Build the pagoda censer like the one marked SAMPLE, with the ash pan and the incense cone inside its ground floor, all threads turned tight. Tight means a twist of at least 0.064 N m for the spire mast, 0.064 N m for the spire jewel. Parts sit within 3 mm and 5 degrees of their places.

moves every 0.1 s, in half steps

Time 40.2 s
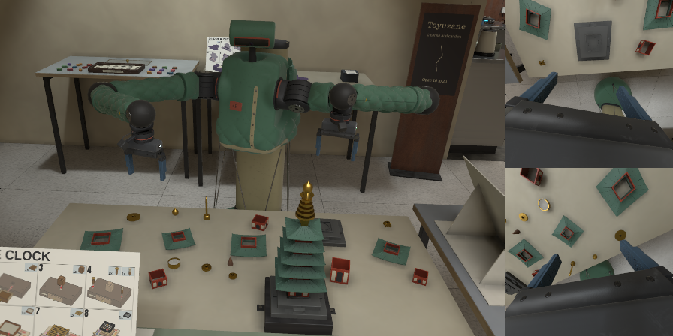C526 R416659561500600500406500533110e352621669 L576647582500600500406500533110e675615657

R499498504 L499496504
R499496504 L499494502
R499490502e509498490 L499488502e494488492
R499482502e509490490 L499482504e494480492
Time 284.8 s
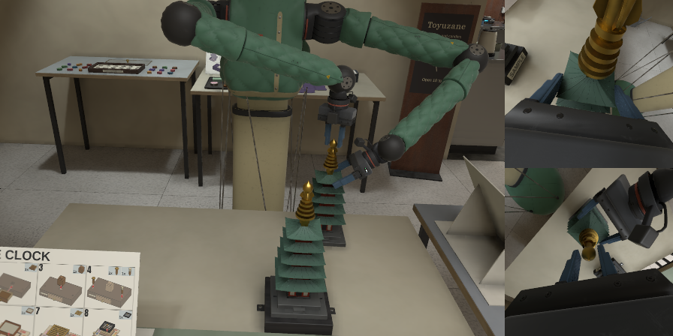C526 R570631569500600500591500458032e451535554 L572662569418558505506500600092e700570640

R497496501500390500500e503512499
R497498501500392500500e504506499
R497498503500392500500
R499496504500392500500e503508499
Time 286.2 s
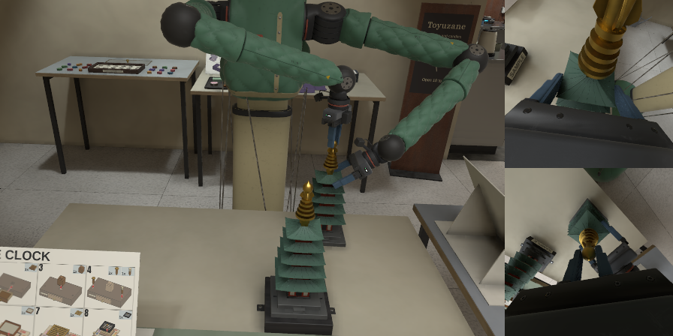C526 R570631569500600501562500578024e451536554 L572662569419558505506500600092e701570640

hold
R499498504498546499500e504502499
R499498504498592499500
R497498501500608500500e509508499
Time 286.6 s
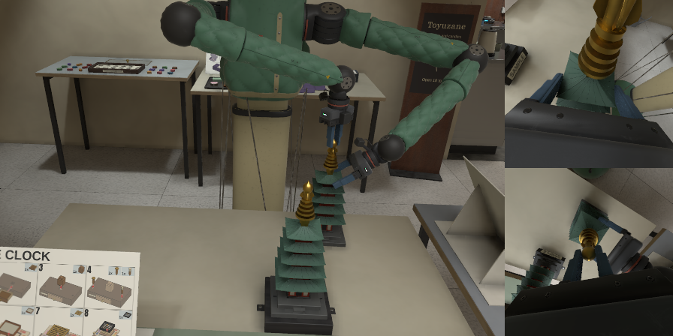C526 R570631569500600500579500561024e451535554 L572662569419558505506501600092e701571640

R497498501500608500500
R497498501500608500500e506502500
R497498503500608500500
R499498504500608500500
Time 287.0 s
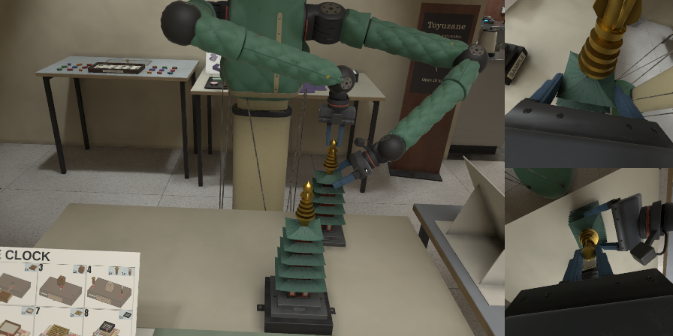C526 R570631569500600500596500472024e451535554 L572662569419558505506501600092e701571640

R497498501500608500500e511504499
R497498501500608500500
R497498503500606500500
R497498503500610500500e511508499
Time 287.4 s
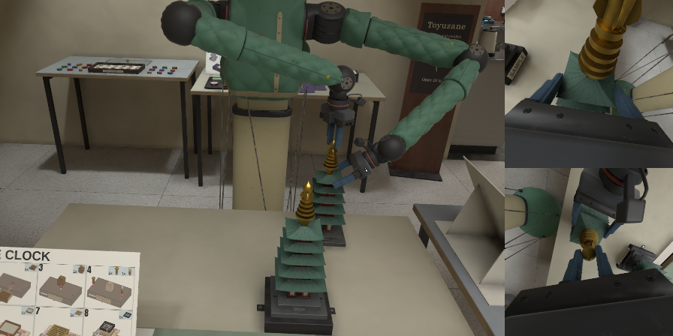C526 R570631569500600500545500410024e451535554 L572662569419558505506501600092e700570640

R497498501500610500500
R497498501500608500500e511508499
R497498503500606500500
R497498503500606500500e506502500
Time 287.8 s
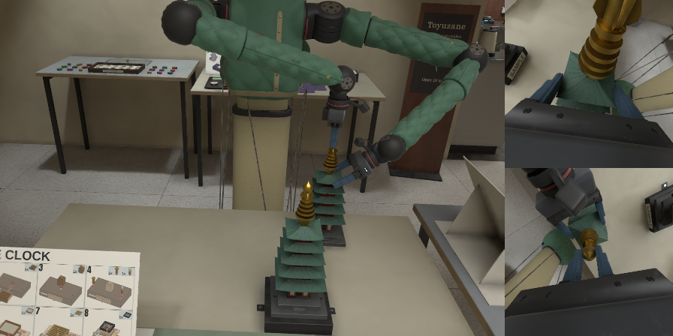C526 R570631569500600500463500407024e451534554 L572662569419558505506501600092e700570640

R497498503500608500500
R497498503500610500500
R497498503500610500500e511508499
R497498503500610500500
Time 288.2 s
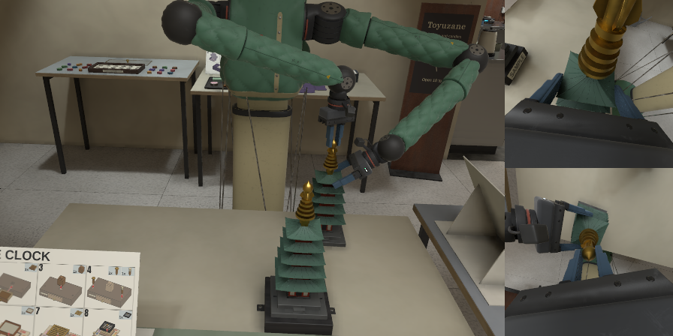C526 R570631569500600500411500455024e452533554 L572662569419558505506501600092e701570640

R499498504500610500500e511506499
R497498503500608500500
R497498503500598500510e504502499
R497496503500560500508
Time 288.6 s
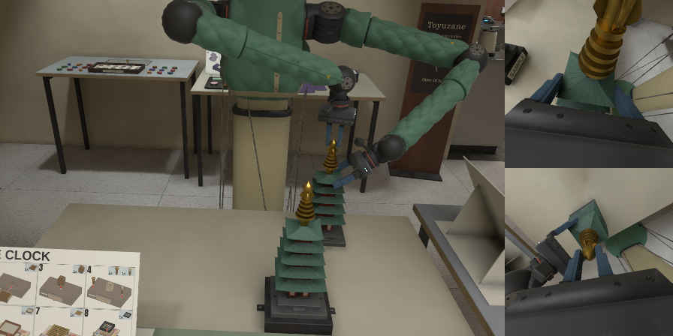C526 R570631569500600500410500543024e452533555 L572662569419558505506501600092e700570640

R499496504500522500500
R499496502
R497498501500492500500
R497498501500452500500
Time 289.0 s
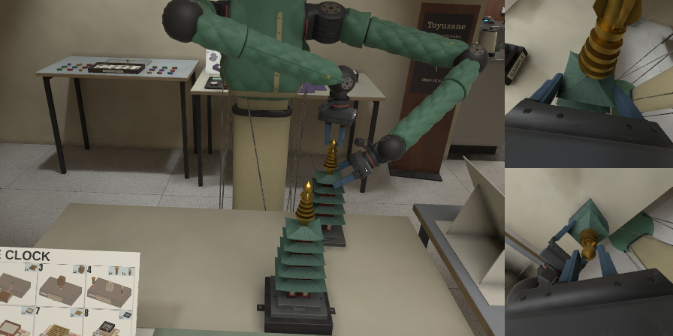C526 R570631569499600500413499550032e452532555 L572662569419558505506500600092e700570640

R499498502500412500500e507514498
R499498504500394500500
R497496503500392500500e504508499
R497496501500392500500
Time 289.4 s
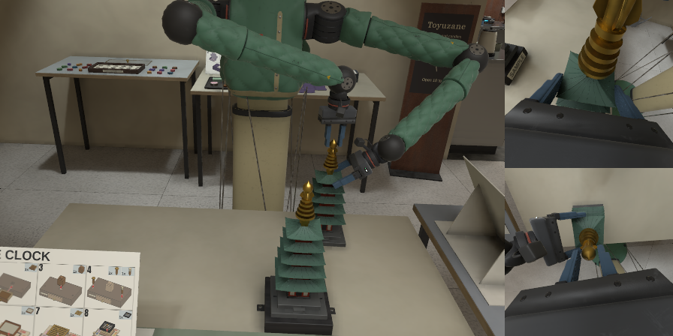C526 R570631569499600500402499478032e452533554 L572662569418558505506500600092e700570640

R497496501500390500500e504508499
R497498503500390500500
R499498502500392500500e509510499
R499498502500394500500
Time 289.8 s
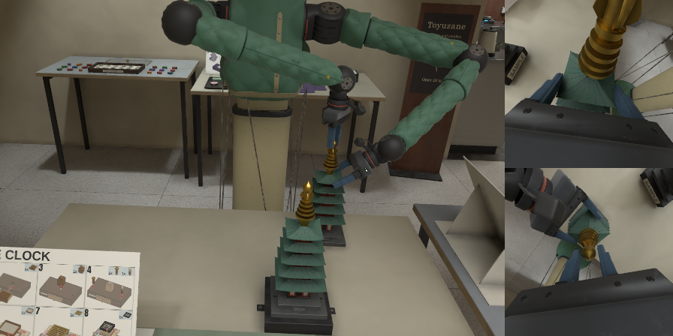C526 R570631569500600500451500413032e452534554 L572662569419558505506500600092e701570640

R497496501500392500500e503508499
R497498503500390500500
R497496503500392500500e503510499
R497498503500394500500
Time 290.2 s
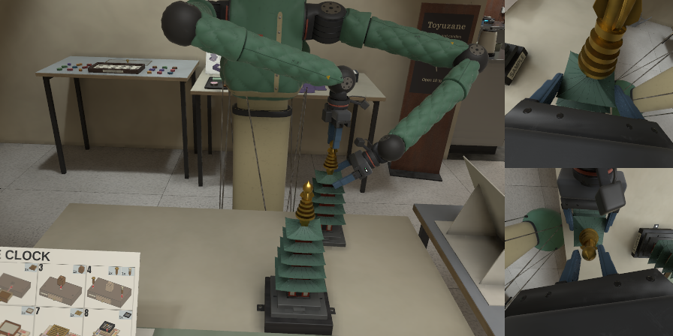C526 R570631569500600500532500405032e451535554 L572662569419558505506500600092e701570640

R499496502500392500500e504504499
R499498502500392500500
R499496502498390499500e503506499
R497496503500392500500
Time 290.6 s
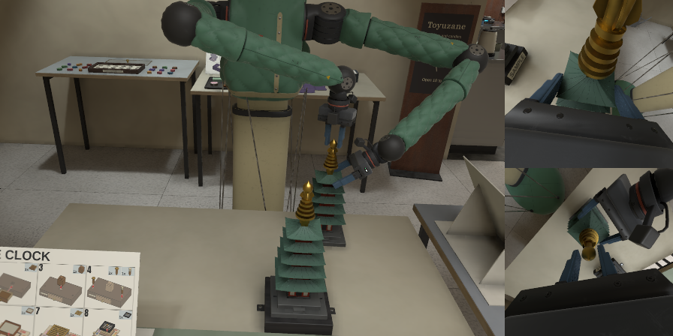C526 R570631569500600500591500459032e451535554 L572662569419558505506500600092e701570640

R497496503500392500500e503508499
R497500503501392498500
R499498502500392500500e503508499
R499498502500392500500
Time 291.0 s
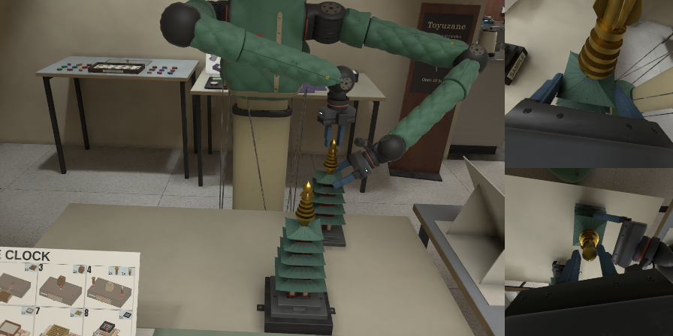C526 R570631569500600500592500540032e451535554 L572662569419558505506500600092e701570640

R499496502500400500500e509510499
R497496503500438500500
hold
hold
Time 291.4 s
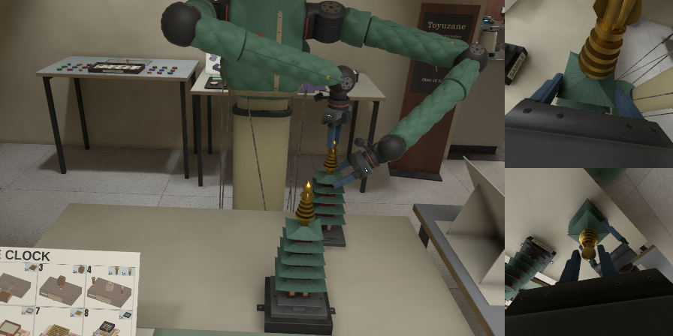C526 R570631569500600500562500578032e451535554 L572662569419558505506501600092e700570640

R497496501500500500487
hold
R499498502
hold
